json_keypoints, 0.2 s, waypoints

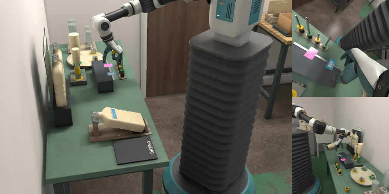R 283 -528 152, 26 -16 -95, -78 54 -30, 42, tips 15 8 124, 15 86 126, 6 44 74, -10 40 66, -22 39 60. Base. Camera 1414 731 987, -63 -56 -53, -67 74 1
{"arm": {"points": [252.5, -508.4, 265.9, 307.6, -544.6, 161.0, 259.4, -511.1, 142.3], "thumb": [15.1, 8.3, 124.4], "index": [15.2, 86.0, 125.6], "middle": [6.3, 43.8, 74.2], "ring": [-10.1, 40.0, 66.1], "little": [-21.8, 39.0, 59.5]}, "base": [0.0, 0.0, 0.000]}

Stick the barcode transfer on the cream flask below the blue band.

{"arm": {"points": [248.1, -514.0, 256.6, 302.6, -549.8, 151.2, 253.0, -517.6, 132.8], "thumb": [15.2, 8.0, 124.4], "index": [15.2, 86.2, 125.6], "middle": [6.3, 43.8, 74.3], "ring": [-10.2, 39.8, 65.5], "little": [-21.5, 39.0, 59.5]}, "base": [0.1, 0.1, 0.000]}
